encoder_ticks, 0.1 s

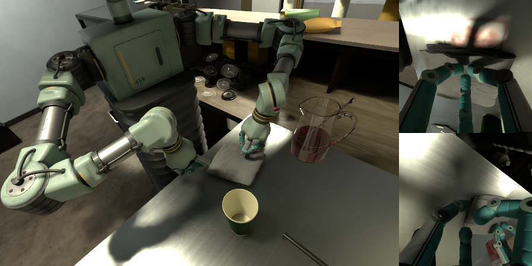R joints 72 33 -82 123 -131 100 137, 385 -62 993, -4 23 -97, -17 96 24, 10, tips 0 0 147, 17 10 109, -17 10 108. L joints 82 42 -100 107 -108 82 91, 423 145 953, -19 -24 -95, 59 75 -30, 8, tips 0 12 146, 10 -6 147, -11 -6 147. Torso joints 467. Camera 769 -218 1519, -65 35 -68, 59 79 -15
2872,2429,1118,3446,552,3184,3607,10,0,0,147,17,10,109,-17,10,108,2978,2522,915,3264,821,2985,3078,8,0,12,146,10,-6,147,-11,-6,147,467

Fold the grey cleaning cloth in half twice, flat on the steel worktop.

2871,2429,1118,3446,552,3184,3607,10,0,0,147,17,10,109,-17,10,108,2966,2519,909,3268,800,2972,3095,11,0,15,146,12,-8,147,-13,-7,147,467
